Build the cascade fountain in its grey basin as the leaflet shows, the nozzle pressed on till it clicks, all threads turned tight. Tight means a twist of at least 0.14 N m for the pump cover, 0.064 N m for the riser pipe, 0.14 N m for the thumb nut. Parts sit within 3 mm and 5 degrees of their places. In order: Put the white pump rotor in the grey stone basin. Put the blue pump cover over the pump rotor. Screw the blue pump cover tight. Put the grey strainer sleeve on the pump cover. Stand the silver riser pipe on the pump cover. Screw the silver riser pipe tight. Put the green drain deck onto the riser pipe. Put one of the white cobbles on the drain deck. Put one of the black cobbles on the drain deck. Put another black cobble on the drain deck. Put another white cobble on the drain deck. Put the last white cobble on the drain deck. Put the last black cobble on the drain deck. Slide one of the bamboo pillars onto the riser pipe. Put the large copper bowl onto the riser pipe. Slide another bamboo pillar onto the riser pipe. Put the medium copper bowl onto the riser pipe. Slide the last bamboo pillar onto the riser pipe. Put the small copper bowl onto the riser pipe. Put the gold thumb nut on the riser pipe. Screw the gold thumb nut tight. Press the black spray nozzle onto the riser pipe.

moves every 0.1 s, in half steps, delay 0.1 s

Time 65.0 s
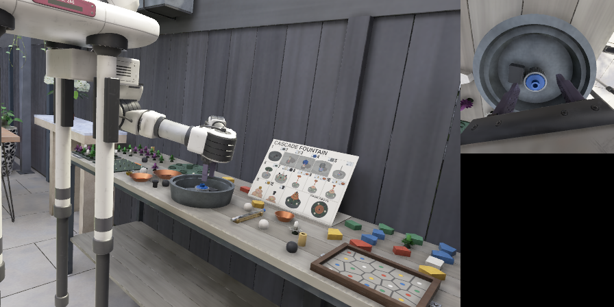C510 R486587584494600501476500403074e494536493

R526496478500434506500
R526498478500434506500e497496491
R526500478499434504500e499498496
R524500476497432506500
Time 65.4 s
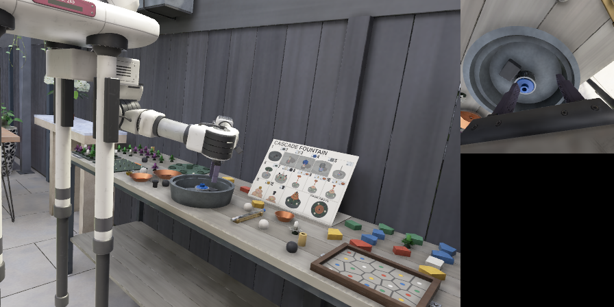C510 R491586579490599498523500403074e494534490

R524500476497432506500
R526500478497434503461
R526500478497434503500e503456503
R526500478494434503500e504450501
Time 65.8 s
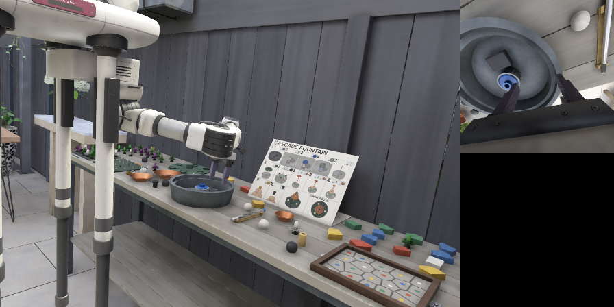C510 R497586574489599491566500425074e494532489

R526500478494432503500
R526502478494432503500
R526502478494434503500
R526500478494434500500
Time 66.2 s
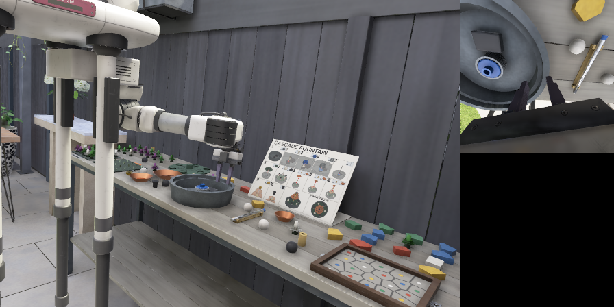C510 R502586570493598482593500464035e494525490

R526498478494434500500
R524500476494432500500
R526500478494432500500
R526500478494434497500
